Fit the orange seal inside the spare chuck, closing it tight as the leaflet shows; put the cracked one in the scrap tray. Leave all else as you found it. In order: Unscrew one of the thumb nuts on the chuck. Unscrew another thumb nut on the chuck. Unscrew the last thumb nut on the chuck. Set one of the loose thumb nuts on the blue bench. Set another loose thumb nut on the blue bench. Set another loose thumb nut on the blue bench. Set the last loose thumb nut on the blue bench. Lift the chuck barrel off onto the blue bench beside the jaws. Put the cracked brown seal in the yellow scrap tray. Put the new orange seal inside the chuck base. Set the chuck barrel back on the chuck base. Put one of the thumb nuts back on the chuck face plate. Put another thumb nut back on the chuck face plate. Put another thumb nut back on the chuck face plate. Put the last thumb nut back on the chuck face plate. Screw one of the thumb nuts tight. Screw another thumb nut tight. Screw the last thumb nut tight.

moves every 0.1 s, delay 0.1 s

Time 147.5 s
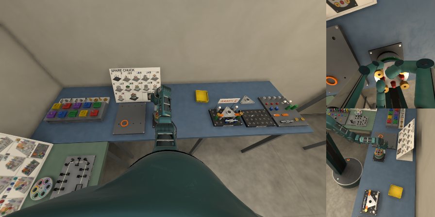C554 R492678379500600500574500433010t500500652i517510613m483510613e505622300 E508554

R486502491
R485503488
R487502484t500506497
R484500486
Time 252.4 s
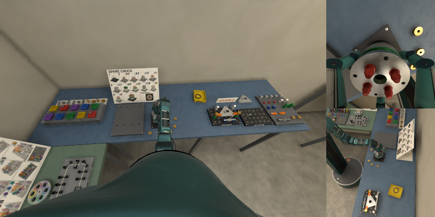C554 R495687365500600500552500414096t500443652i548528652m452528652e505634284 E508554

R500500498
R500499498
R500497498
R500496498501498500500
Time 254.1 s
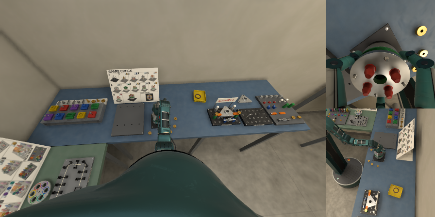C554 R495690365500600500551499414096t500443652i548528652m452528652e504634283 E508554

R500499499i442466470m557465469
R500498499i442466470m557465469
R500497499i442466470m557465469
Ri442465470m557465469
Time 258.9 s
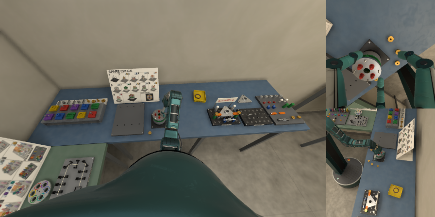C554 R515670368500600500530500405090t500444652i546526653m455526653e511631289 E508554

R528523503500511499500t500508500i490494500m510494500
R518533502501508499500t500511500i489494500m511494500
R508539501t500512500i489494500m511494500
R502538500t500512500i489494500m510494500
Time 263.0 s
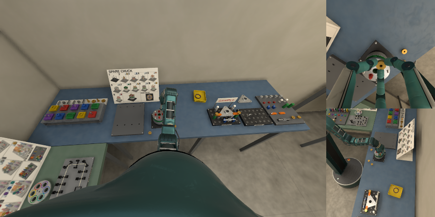C554 R506670373500600500530500404019t500483652i516509652m485509652e508629292 E508554

R495507501
hold
R500500500
hold
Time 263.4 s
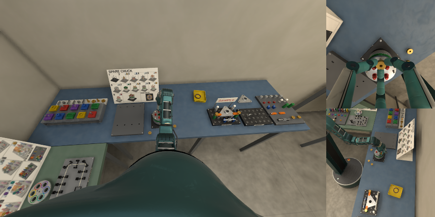C554 R502673374500600500533500406019t500483652i516509652m485509652e506629293 E508554

R500501500
R500504500
R499508499
R499510499
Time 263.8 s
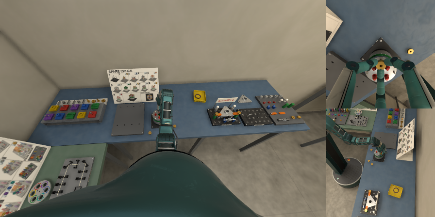C554 R502674374500600500533500406019t500483652i516509652m485509652e506629293 E508554

R500508500
R500505500
hold
hold
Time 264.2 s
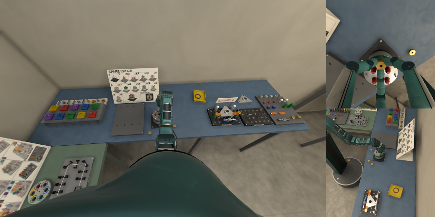C554 R502677374500600500533500406019t500483652i516509652m485509652e506629292 E508554

Rt500509496i488493493m512493493
Rt500503499i496498498m504498498
Rt500499500i501500500m499500500
Rt500499500m499501500
Rt500498500i501501500m499501500
Rt500498500i502501500m498501500
Rt500494500i505503500m495503500
Rt500494500i505503500m494503500
Ri503502500
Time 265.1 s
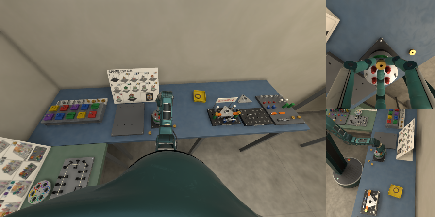C554 R502677374500600500533500406030t500477652i521512652m481511652e506629292 E508554

hold
R500498500
R500491500
R502485499500499501500
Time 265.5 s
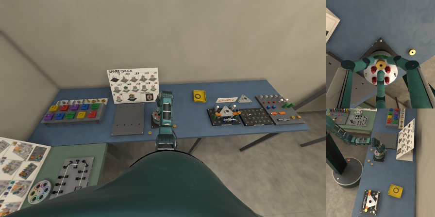C554 R502677374500600500533500406036t500474652i523513652m477513652e506629292 E508554

R512482490500496501500
R523484480500494500500
R531491471499493500500
R535497468499492500500
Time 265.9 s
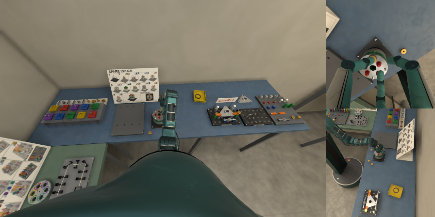C554 R508670368500600501539501408036t500474652i523513652m477513652e509631289 E508554

R536503467499492500500
R534510469499492500500
R526525476499491500500
R516538485500489500500
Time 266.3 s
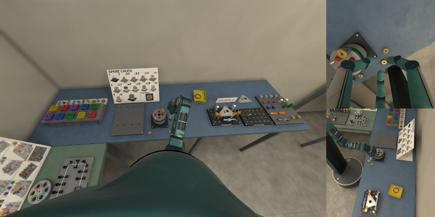C554 R523672355500600500550501413036t500474652i523513652m477513652e515635280 E508554

R507543493500487500500
R502540498500487500500
R500531500500489499500
R500521501500493499500
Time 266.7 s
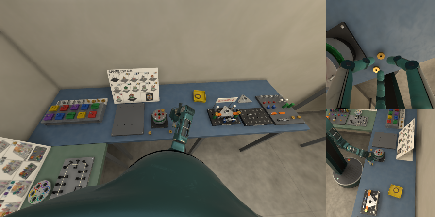C554 R526690352499600500565500424036t500474652i523513652m477513652e516637276 E508554

R500510501500497500500
hold
hold
hold
R500505499500499500500
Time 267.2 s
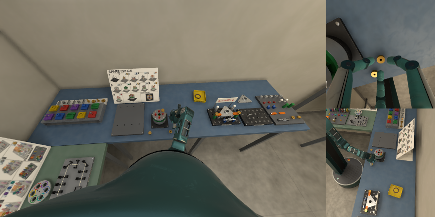C554 R526694352500600500568500427036t500474652i523513652m477513652e517637277 E508554

R500511499
R500513500
R500513500
R500512500
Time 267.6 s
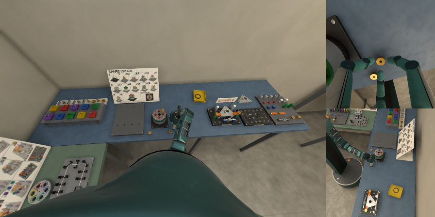C554 R526697352500600500569500428036t500474652i523513652m477513652e517637277 E508554

R500510500
R500505500
R500502500
hold
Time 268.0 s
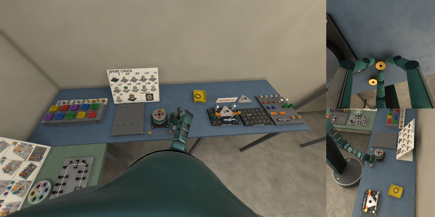C554 R526701352500600500569500428036t500474652i523513652m477513652e517637277 E508554

hold
Rt500503500i498499500m502499500
Rt500505500i496498500m504498500
Rt500505500m504498500
Rt500505500i496498500m504498500
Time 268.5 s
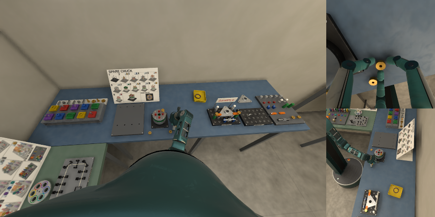C554 R526702352500600500569500428032t500477652i521512652m479512652e517637277 E508554

Rt500505500i496498500m504498500
Rt500505500i496498500m504498500
Rt500505500i496498500m504497500
Rt500502499i497498499m503498499
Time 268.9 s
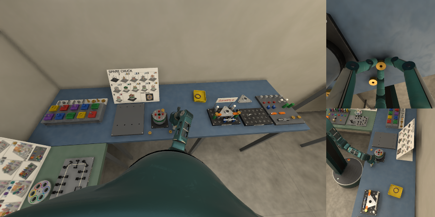C554 R526702352500600500569500428022t500482653i517510653m483510653e517637277 E508554

Rt500507496i491495495m509495495
Rt500512494i485491491m515491491
R500499500t500513493i484491490m516491490
R500492500i485491491m516491491
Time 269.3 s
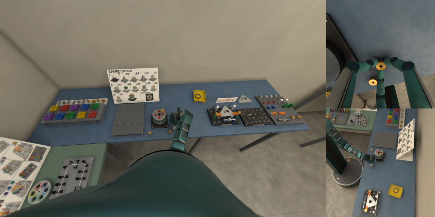C554 R526702352500600500569500428019t500483652i516509652m484509652e517637277 E508554

R500484500
R500473500500501500500t500512494
R500464500500502500500
R500458500500503500500
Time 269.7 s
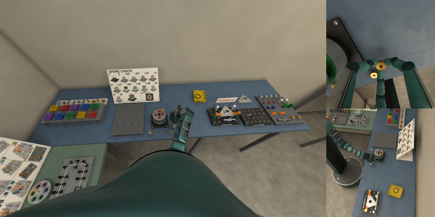C554 R526693352500600500568500427019t500484652i516509652m484509652e517637276 E508554

R499455501
R493455503
R485460505
R472475509499496500500
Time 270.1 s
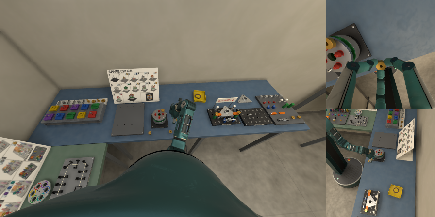C554 R524674353500600501567501425019t500484652i516509652m484509652e517636278 E508554

R461490512499493500500
R458500513499492500500
R463503512500492500500
R475507508
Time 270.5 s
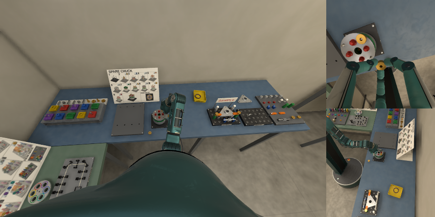C554 R508670357500600500574499432019t500484652i516509652m484509652e512634284 E508554

R487510504
R496507501501499501500
hold
R500500500500500500500
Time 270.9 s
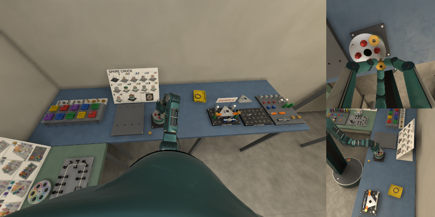C554 R503673359500600500576500435019t500484652i516509652m484509652e510634285 E508554

R500500500
hold
R500501500
R500504500
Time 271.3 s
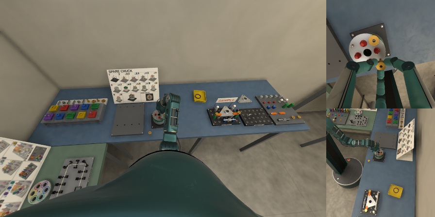C554 R503673359500600500576500435019t500484652i516509652m484509652e510634284 E508554

R499508500
R499510500
R500509500
R500505500
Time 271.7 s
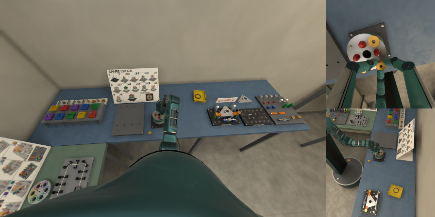C554 R503676359500600500576500435019t500484652i516509652m484509652e509634284 E508554

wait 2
Rt500509496i489493494m512493494
Rt500503498i496498498m504497498
Rt500499500i501500500m499500500
Rt500499500
Rt500498500i501501500m499501500
Rt500498500i502501500m498501500
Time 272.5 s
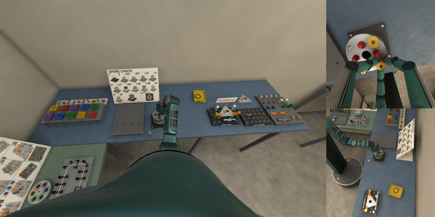C554 R503677359500600500576500435023t500481652i518510652m482510652e509634284 E508554

Rt500494500i505503500m495503500
Rt500494500i505503500m495503500
Rt500495500i503502500m497502500
hold
R500499500
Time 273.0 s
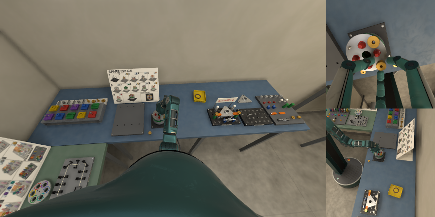C554 R503677359500600500576500435035t500475652i522513652m478513652e509634284 E508554

R500492500
R502484498
R510481487500499500500
R519485474500498500500
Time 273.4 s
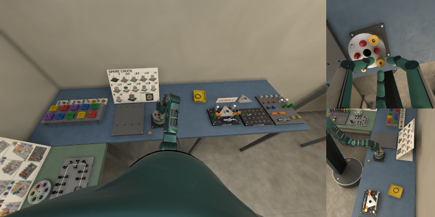C554 R504673358500600500576500435035t500474652i522513652m478513652e510634284 E508554

R525494465500498500500
R527505462500498500500
R522522469499497500500
R515537480499495500500
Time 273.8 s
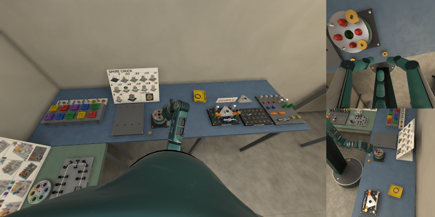C554 R514672344500600501578501437035t500474652i522513652m478513652e512638275 E508554

R507544491499493500500
R502542498500492500500
R500533500500494500500
R500522500500496500500
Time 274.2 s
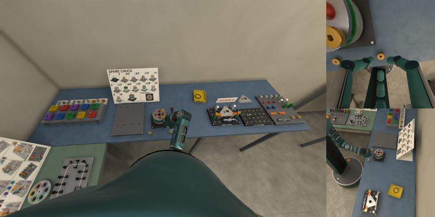C554 R517690340500600500584500446035t500474652i522513652m478513652e513641268 E508554

R500510499
hold
R500500500
hold
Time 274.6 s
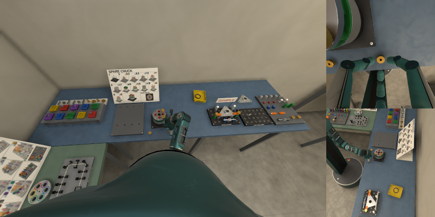C554 R517694340500600500585500447035t500474652i522513652m478513652e513641268 E508554

R500501500
R500505500
R500510500
R500512500500499499500
R500513500
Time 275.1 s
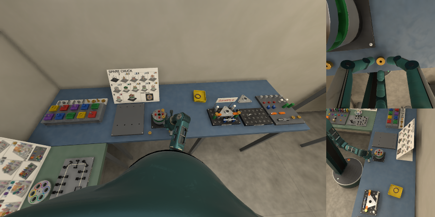C554 R517697340500600500585500448035t500474652i522513652m478513652e513641268 E508554

R500512500500500500500
R500510500
R500506500
hold
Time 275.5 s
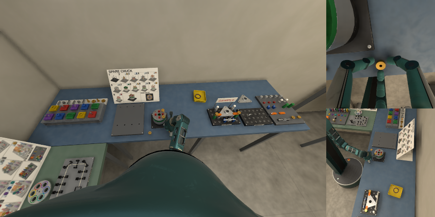C554 R517702340500600500585500448035t500474652i522513652m478513652e513641268 E508554

R500500500
hold
Rt500502500i498499500m502499500
Rt500504500i496498500m504498500
hold
Rt500504500i496498500m504498500
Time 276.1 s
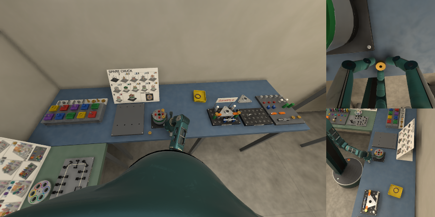C554 R517702340500600500585500448030t500477652i520512652m480512652e513641268 E508554

Rt500504500i496498500m504498500
Rt500504500i496498500m504498500
Rt500504500i496498500m504497500
Rt500501499i497498498m503498498
Rt500506497i491495495m509495495
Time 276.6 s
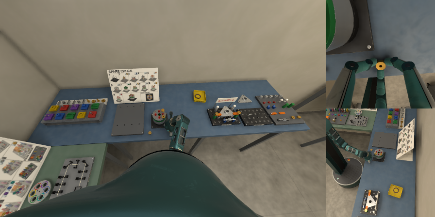C554 R517702340500600500585500448022t500481653i517510653m483510653e513641268 E508554

Rt500511494i485492491m515491491
R500498500t500512494i485491491m516491491
R500491500
R500481500t500511495i486492492
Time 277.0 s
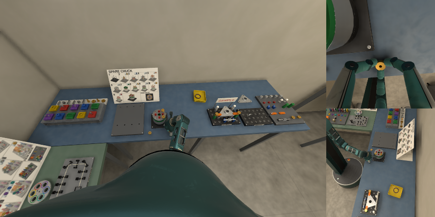C554 R517701340500600500585500448019t500482651i515509651m484509652e513641268 E508554

R500467500500499500500
R500456500500498500500
R500450500500498500500
R497449502500497500500
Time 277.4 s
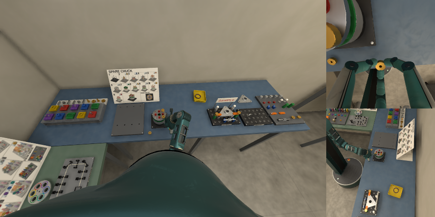C554 R517688340500600500586500449019t500482651i515509651m484509652e513640268 E508554

R485458510499493500500
R471470519499489500500
R460485525499487500500
R455495528500486500500
